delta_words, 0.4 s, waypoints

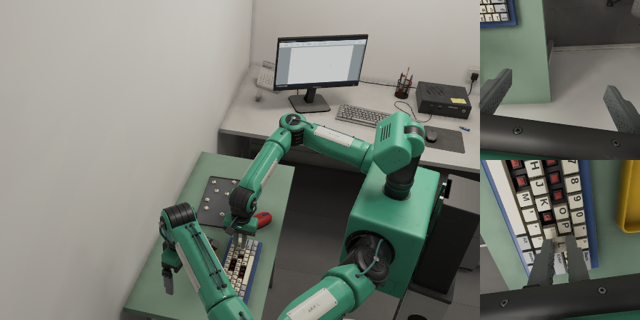R 50 1250 1197, 0 100 0, -97 0 24, 15. L -118 1044 881, 0 100 0, -43 0 -90, 110. Base. Camera 1317, 2 59 81, 100 -4 0

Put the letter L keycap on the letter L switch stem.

R right 5 down 3 near 30 ccw 1 close 15 L away 1 B500500500
